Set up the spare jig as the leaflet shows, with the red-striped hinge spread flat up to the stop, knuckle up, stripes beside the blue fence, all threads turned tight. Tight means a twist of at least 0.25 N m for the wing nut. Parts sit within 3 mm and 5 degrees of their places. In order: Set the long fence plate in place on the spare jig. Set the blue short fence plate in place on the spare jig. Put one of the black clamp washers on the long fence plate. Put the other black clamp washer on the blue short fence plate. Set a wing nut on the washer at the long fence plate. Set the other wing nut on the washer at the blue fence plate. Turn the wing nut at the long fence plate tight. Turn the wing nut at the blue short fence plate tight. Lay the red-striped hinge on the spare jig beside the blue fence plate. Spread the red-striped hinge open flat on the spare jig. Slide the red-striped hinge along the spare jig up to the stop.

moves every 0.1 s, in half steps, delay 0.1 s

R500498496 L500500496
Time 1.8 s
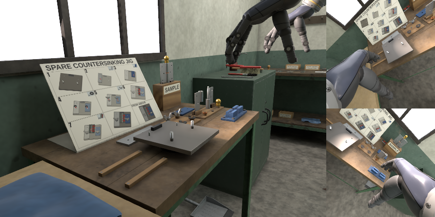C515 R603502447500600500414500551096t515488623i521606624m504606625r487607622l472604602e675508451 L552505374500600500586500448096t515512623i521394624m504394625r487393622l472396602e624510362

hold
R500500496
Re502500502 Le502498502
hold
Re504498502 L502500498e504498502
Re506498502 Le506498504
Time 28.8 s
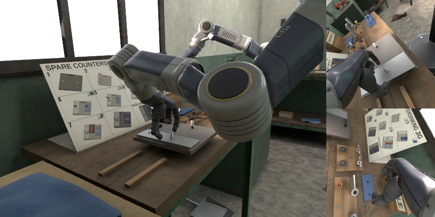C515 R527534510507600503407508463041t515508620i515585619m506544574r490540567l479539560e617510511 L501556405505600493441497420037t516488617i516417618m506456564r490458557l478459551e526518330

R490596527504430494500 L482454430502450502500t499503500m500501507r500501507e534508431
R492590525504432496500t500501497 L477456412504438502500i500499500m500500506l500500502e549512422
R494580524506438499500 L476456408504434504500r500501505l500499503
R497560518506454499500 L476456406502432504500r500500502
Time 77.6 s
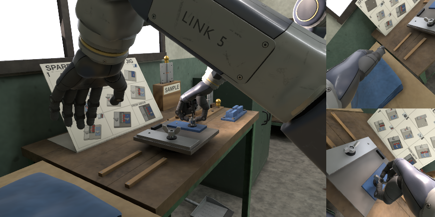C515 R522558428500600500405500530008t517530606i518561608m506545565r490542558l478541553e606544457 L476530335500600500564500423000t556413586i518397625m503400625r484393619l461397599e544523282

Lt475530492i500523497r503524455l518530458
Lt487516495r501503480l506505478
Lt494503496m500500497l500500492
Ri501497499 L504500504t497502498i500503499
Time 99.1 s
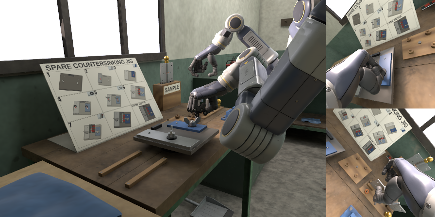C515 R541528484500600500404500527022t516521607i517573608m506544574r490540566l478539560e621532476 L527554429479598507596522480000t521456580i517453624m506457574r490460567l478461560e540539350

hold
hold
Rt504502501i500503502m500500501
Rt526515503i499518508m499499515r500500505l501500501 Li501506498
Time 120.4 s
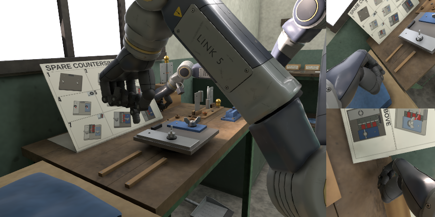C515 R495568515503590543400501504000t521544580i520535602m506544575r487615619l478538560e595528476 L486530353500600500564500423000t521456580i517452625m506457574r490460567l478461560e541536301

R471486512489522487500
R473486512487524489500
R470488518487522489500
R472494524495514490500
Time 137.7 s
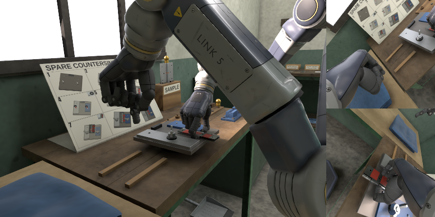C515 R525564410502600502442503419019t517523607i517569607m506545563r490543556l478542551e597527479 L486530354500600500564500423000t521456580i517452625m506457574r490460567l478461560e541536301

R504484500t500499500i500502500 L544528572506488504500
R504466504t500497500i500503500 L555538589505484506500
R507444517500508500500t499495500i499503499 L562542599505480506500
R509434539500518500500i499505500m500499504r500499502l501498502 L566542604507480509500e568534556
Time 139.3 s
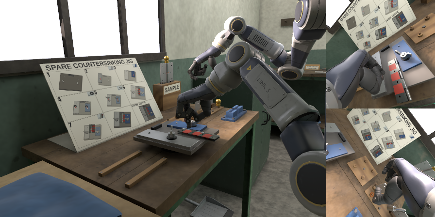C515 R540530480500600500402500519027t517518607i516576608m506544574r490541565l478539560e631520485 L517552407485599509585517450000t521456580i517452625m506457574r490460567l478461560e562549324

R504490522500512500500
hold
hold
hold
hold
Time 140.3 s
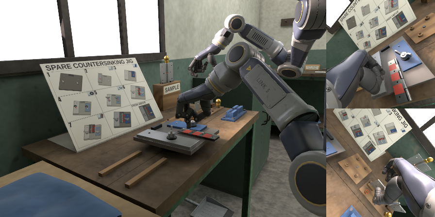C515 R541529484500600500404500527027t517518607i516576608m506544574r490541565l478539560e632518486 L517553407485599509585517450000t521456580i517452625m506457574r490460567l478461560e562549324

Rt500500501i500501502m500500501
Rt501496508i500507510m500501512
Rt503486515i501518516m499514535
Rt499476514i505525513m499537546
Rt499476508i507520506m501557536
Rt498485502i504507501m501543515
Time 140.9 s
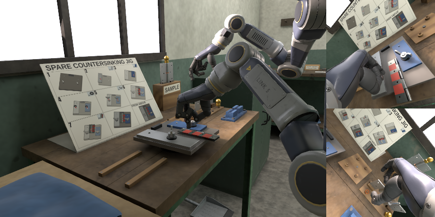C515 R541529484500600500404500527058t518504622i517596624m505557610r490541565l478539560e632518486 L517553407485599509585517450000t521456580i517452625m506457574r490460567l478461560e562549324

Rt498494500i503503500m501527502
Rt498498499
hold
Rt500508501i501491501m500489500 L500512496
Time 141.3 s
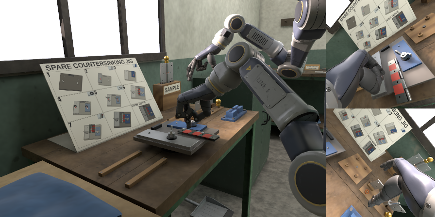C515 R541529484500600500404500527096t515489623i523605624m506604626r490541565l478539560e632518486 L517553407485599509585517450000t521456580i517452625m506457574r490460567l478461560e562549324

Rt500517501i500484501m500489499 L502532496500502500500
Rt500516501i500486501m500489500 L508538501
Rt500513500i500488500m500488500 L511528507
Rt500514500i500488500m500488500 L513516513
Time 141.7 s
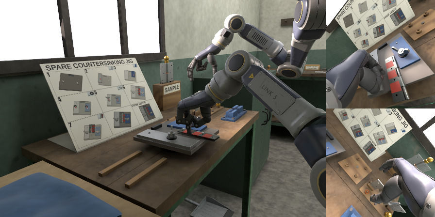C515 R541529484500600500404500527074t515503624i523591625m506594625r490541565l478539560e632518486 L518558407486599509585517450000t521456580i517452625m506457574r490460567l478461560e572550325

Rt500514500i500489500m500488500 L515506517i500502500
Rt500512500i500488500m500488500 L513502515e450496494
Rt500509500i500488500m500488500 L513496513i500501500e458496495
Rt500509500i500488500m500488500 L513492513e468496497
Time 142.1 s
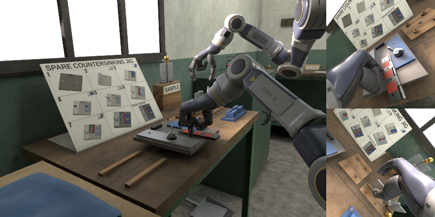C515 R540529484500600500404500526044t515519624i523577626m506578625r490541565l478539560e632518486 L519560409484598508585518450000t521456580i517452625m506457574r490460567l478461560e568550324

Rt500509500i500488500m500488500 L513488511502502500500e474496500
Rt500509500i500494500m500492500 L515488511
Rt500504500i500495500m500494500 L513490511
Rt500504500 L511494511
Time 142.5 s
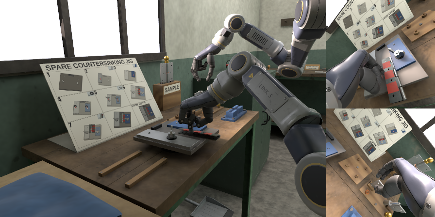C515 R540528484500600500404500526018t515530625i524562626m506564626r490541565l478539560e632518486 L519557409484598508585518451000t521456580i517451625m506457574r490460567l478461560e563549324

Rt500503499i500496499m500497499 L509496509i500502499
Rt500502500i500499500m500499500 L504500500
L502504496i500501500
Ri500501500 L502510496498500502500i500499501
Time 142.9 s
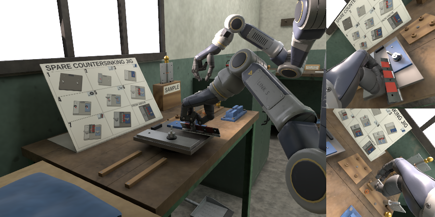C515 R541529485500600500404500527011t515534624i524559625m506560625r490541565l478539560e632518486 L521557411485598509585518450000t521456580i517453624m506457574r490460567l478461560e561549325

L504516500492500503500
L507516507485500507500i500502499
L511510513479500512500
L513504517473500516500
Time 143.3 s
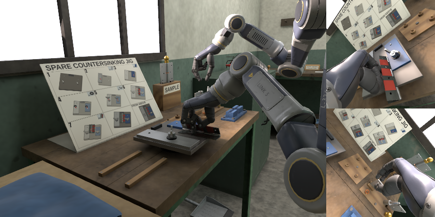C515 R541529484500600500404500527012t515533625i524560625m506560626r490541565l478539560e632518486 L521559411482598503584517449000t521456580i517454624m506457574r490460567l478461560e558548325

L515504517471500516500
L511504513479500512500t500499500i500501500
L507504507489500507500i500499500
L504504500i500498501
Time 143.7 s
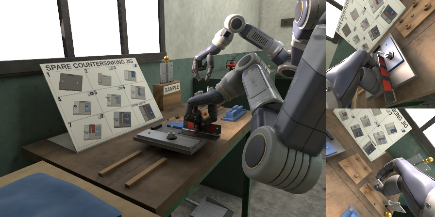C515 R541529484500600500404500527012t515533625i524560625m506560626r490541565l478539560e632518486 L522559414471595486582517446000t521456580i518455623m506457574r490460567l478461560e545544335

L502504498i500497501
Li500499500
R502500494500496498500 L500494494506502495500i499498501
R505504482500490498500 L497474488517502487500i499497501
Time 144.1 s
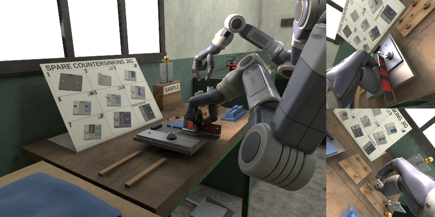C515 R541529484500600500403500526012t515533625i524560625m506560626r490541565l478539560e632518486 L523559414470594485582517446000t521456580i518454624m506457574r490460567l478461560e544544336

R511506469500482498500 L499450482519500488500
R516508457500472496500 L507438483513498493500i500499500e486494505
R518510451500468494500 L522448498506500499500i500501500e470486526
R516512449500466494500 L541472519502500500500
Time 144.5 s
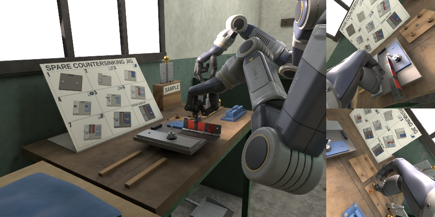C515 R543531477503600500401503510012t515533625i524560625m506560626r490541565l478539560e633519485 L524549412477597496583517447000t521456580i517451625m506457574r490460567l478461560e545544333

R516514449499466494500 L544502530496500504500
R516512449498466496500 L534530527487500507500
R516512449500468496500e502498500 L519548514485500507500
R516512447502468494500 L508554501
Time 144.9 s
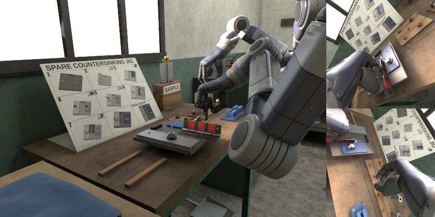C515 R547534467506600501401506484012t515533625i524560625m506560626r490541565l478539560e634520484 L532551418474596490582517446000t521456580i517452625m506457574r490460567l478461560e542542342

R518510447502466494500 L497546492
R518510447500466494500 L491526487
R516512447500466494500 L486510481
R516512451502468496500 L480502474
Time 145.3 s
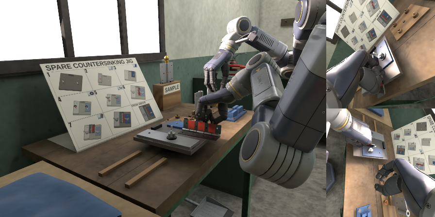C515 R550536456510599505409511460012t515533625i524560625m506560626r490541565l478539560e633519485 L530559416473596488582517446000t521456580i517452625m506457574r490460567l478461560e546544338

R513510459502474496500 L476500474e509506469
R511508469500480498500 L474500476
R506504478500488498500 L478502480i500499500
R503500490 L487502485
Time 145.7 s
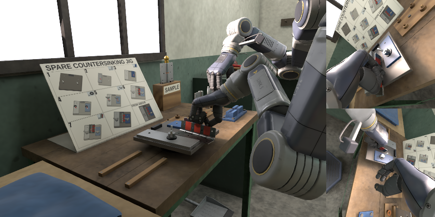C515 R553539448511599508418513445012t515533625i524560625m506560626r490541565l478539560e631520485 L525559411473596489582517446000t521456580i517453624m506457574r490460567l478461560e548545332

L495502490
R500500498500500500500 Li499497501
R500498498 L502498498i499496502
L507494507
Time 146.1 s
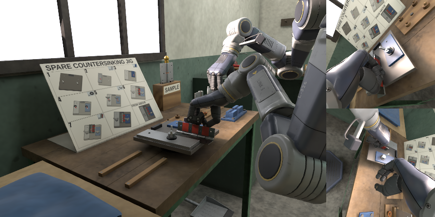C515 R553539448512599508418514444012t515533625i524560625m506560626r490541565l478539560e630520486 L524559410473596489582517446000t521456580i517453624m506457574r490460567l478461560e550546330

L511478513504498498500i500499500
R502500498 L511458513510500495500i500502500
L508446505517500491500
L500444496521500488500
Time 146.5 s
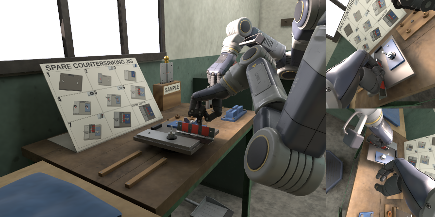C515 R553539448512599508418514444012t515533625i524560625m506560626r490541565l478539560e630520486 L526553413476597493583517447000t521456580i517452624m506457574r490460567l478461560e546545334

L497456492517500489500
L499478494508500495500i500501500
Li500500501
hold
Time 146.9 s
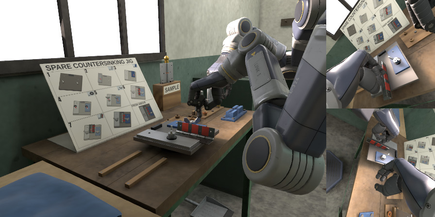C515 R553539448512599508418514444012t515533625i524560625m506560626r490541565l478539560e630520486 L526546413482598503584517449000t521456580i517452625m506457574r490460567l478461560e546544333

hold
R488502479498496502500 L490494479500502500500
R470506455498490504500 L475488458500506498500e517506463
R452512428496486506500 L457482434499510494500
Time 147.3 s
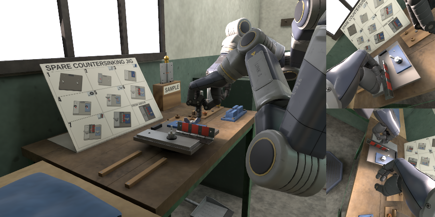C515 R551539445511599507419513442012t515533625i524560625m506560626r490541565l478539560e629520486 L524545410482598503583517448000t521456580i517453624m506457574r490460567l478461560e547545332

R437516409493482507500e416510501 L443478417499514492500
R430518400493480509500e404510494 L436474404499516492500
R428518398493478511500e401510484 L436472400499516492500
R430518396491478511500e404510476 L436472400497516492500
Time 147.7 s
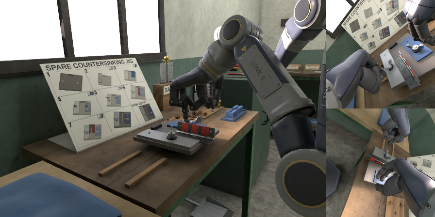C515 R537543426505600504428506431012t515533625i524560625m506560626r490541565l478539560e611522486 L512541392488599504578511439000t521456580i517453624m506457574r490460567l478461560e554547322

R430518398489478509500 L434472400497516492500
R434522406491480509500 L432472400497516492500
R444526421491484509500 L434472400497516492500
R468532453494490505500 L442472407497516492500
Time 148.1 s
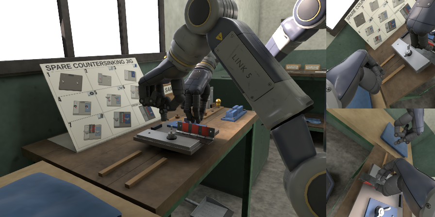C515 R522548405499600498440497420012t515533625i524560625m506560626r490541565l478539560e590523480 L497535370495600502571505430000t521456580i517453624m506457574r490460567l478461560e550544313

R489534485 L448474419497514494500
R500522500 L463482443496510496500
L477488464498506496500e480478474
L490494481
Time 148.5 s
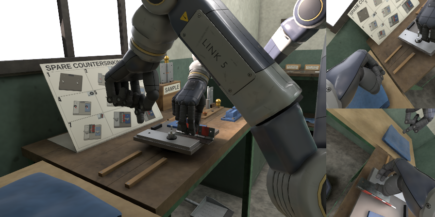C515 R519554400498600496442495419012t515533625i524560625m506560626r490541565l478539560e587526475 L487530355500600501564501423000t521456580i517453624m506457574r490460567l478461560e542538304

R502500502
hold
hold
hold
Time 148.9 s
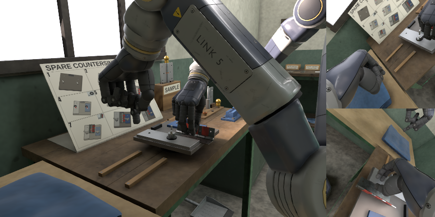C515 R519554401497600495442495419012t515533625i524560625m506560626r490541565l478539560e588526475 L486530353500600501564500423000t521456580i517453624m506457574r490460567l478461560e541536302

hold
R502498502 L502498502
R502498504
L502500502
hold
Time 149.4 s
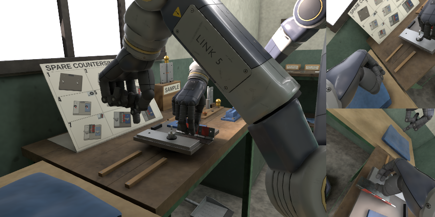C515 R519554401497600495442495419012t515533625i524560625m506560626r490541565l478539560e588526476 L485530353500600500564500423000t521456580i517453624m506457574r490460567l478461560e541536302

hold
L504498500
R508500503
R513502509502500502500
R517504515e519500510
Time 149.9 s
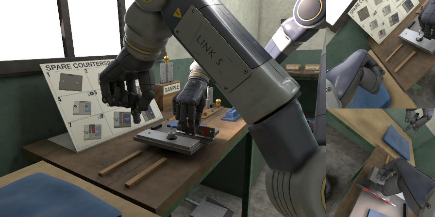C515 R519554402497600496442495419012t515533625i524560625m506560626r490541565l478539560e589526476 L486530354500600500564500423000t521456580i517453624m506457574r490460567l478461560e541536302

R518506520502500498500
R516508519504500496500
R515508517506500497500
R511510515508500495500
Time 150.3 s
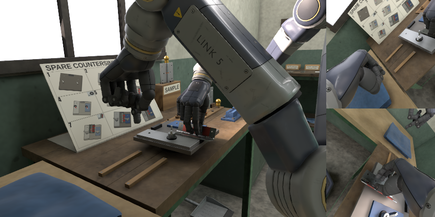C515 R523555406498600498442497419012t515534625i524560625m506560626r490541565l478539560e593526478 L486530354500600500564500423000t521456580i517453624m506457574r490460567l478461560e541536302

R509512511508500495500
R505512506506500497500
R502512504t499497501
R498510502t499496501i500501501
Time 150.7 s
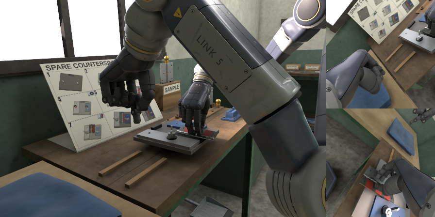C515 R524557408501600503442503419008t515536624i523559625m506560625r490541565l478539560e592526478 L486530354500600500564500423000t521456580i517453624m506457574r490460567l478461560e541536302

R494508498i500502501
R490506497t499495501
R486506497t499496500i501502500
R486506497t498497500
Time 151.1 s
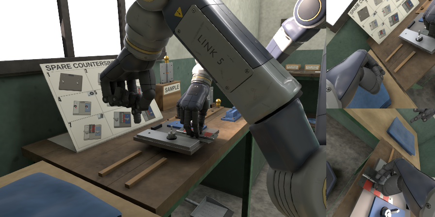C515 R522558407501600503442503419012t516533625i523560626m506560626r490541565l478539560e591525478 L486530354500600500564500423000t521456580i517453624m506457574r490460567l478461560e541536302

R490506497500500500500
Rt497498500
R500500504498500502500t497500500i500499500
R505498508496500504500
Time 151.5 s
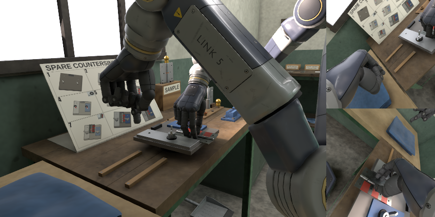C515 R521558407502600503442504419015t516531624i524561625m506560626r490541565l478539560e589525477 L486530354500600500564500423000t521456580i517453624m506457574r490460567l478461560e541536302

R509498513496500504500t497501500
R511502513496500504500
R507506507498500502500
R504510502t500497501
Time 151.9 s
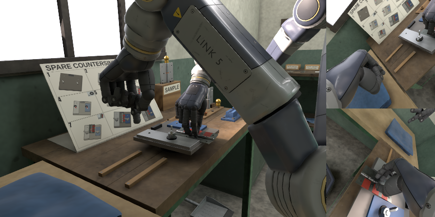C515 R522558409499600500442500419009t514536623i524560625m506560626r490541565l478539560e593526478 L486530354500600500564500423000t521456580i517453624m506457574r490460567l478461560e541536302

R502512502
R502514502t501495502
hold
Ri499501500
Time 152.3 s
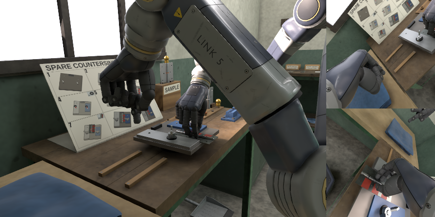C515 R522559409499600500442500419010t514535624i524560625m506560625r490541565l478539560e594527478 L486530354500600500564500423000t521456580i517453624m506457574r490460567l478461560e541536302

Rt501495501
Rt502495501
R502500500
R504486500t502494502m501501500
R517478493502500496500i501500500
R538478479505500488500t500501500e477484506
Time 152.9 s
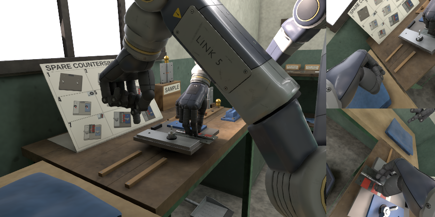C515 R522557409500600501442501419016t515530625i523560625m506561625r490541565l478539560e593526478 L486530354500600500564500423000t521456580i517453624m506457574r490460567l478461560e541536302

R557486467508500481500t500504499e470484502
R570492460510498475500
R563502465510498477500
R544516476509498483500
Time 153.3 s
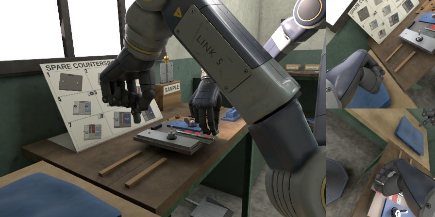C515 R535555402515599507444514419013t516533625i524560625m507561625r490541565l478539560e588524478 L486530354500600500564500423000t521456580i517453624m506457574r490460567l478461560e541536302

R519518492505500490500m499499500
R493510507
R476502520500500498500
R466500527
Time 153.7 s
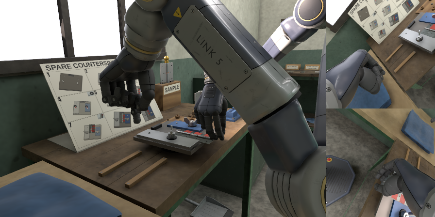C515 R537557401521597510445520419012t516533625i524560625m506560625r490541565l478539560e585524477 L486530354500600500564500423000t521456580i517453624m506457574r490460567l478461560e541536302

R459500531t499500500
R457500531m500501500
R459500529e487484507
R466500527
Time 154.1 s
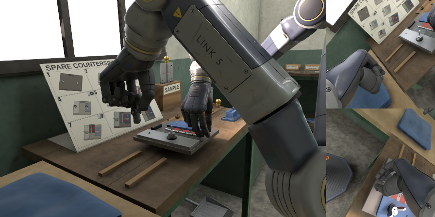C515 R528557408522597510445521419012t515533625i524560625m506559625r490541565l478539560e583522477 L486530354500600500564500423000t521456580i517453624m506457574r490460567l478461560e541536302

R474500522m501501500
R483500513
R491498507
Rm500501501
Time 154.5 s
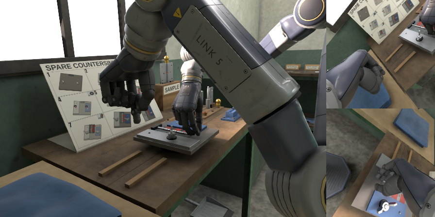C515 R523557411522597510445521419012t515533625i524560625m507560625r490541565l478539560e581519478 L486530354500600500564500423000t521456580i517453624m506457574r490460567l478461560e541536302

hold
hold
R508492497t500496500i500504500m499505501
R517480491t500491499i500509500m499512500
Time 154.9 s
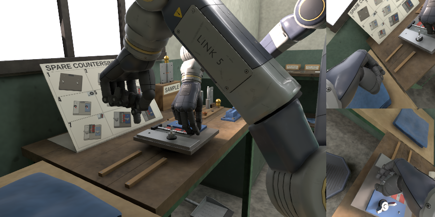C515 R523557412522597510445521419013t515533625i524560625m507560625r490541565l478539560e581519478 L486530354500600500564500423000t521456580i517453624m506457574r490460567l478461560e541536302

R524454500500500502500t500492500m499510500
R529434518500502504500t500495500m500504500
R542440554501504506500e545484538
R557456585501506508500e585494545
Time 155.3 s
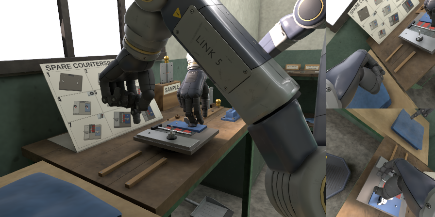C515 R528547414519598510444519420030t515525625i524569625m506571626r490541565l478539560e582517481 L486530353500600501564500423000t521456580i517453624m506457574r490460567l478461560e541536302

R564466600501506508500e607502541
R566468600501506508500e612504529
R562468595501506508500e607502517
R555472587501506508500e598500506
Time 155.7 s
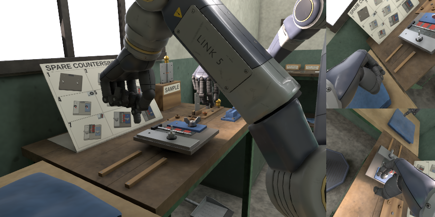C515 R541539435513599510438516423030t515524625i524569625m506570626r490541565l478539560e604517489 L486530354500600500564500423000t521456580i517453624m506457574r490460567l478461560e541536302

R543480566501504506500
R529486543
R514492521
hold
